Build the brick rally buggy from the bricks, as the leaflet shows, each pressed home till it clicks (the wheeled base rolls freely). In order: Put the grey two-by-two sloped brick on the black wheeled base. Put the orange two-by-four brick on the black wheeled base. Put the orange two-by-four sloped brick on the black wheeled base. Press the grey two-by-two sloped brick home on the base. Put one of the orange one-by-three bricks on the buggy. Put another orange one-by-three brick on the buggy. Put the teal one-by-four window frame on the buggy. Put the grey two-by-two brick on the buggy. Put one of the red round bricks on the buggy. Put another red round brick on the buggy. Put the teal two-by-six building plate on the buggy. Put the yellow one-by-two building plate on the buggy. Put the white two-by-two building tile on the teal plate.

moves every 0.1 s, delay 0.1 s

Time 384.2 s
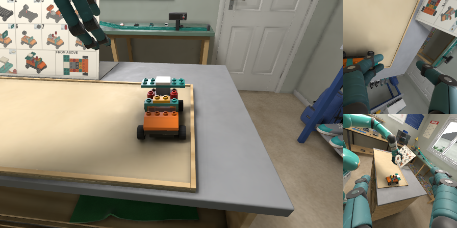C536 R564459268418523553540457581126t500425646i512574647m488574647e629509202 L462511339513581558472447580070t500544644i512457645m488457646e387458276 E505535

done
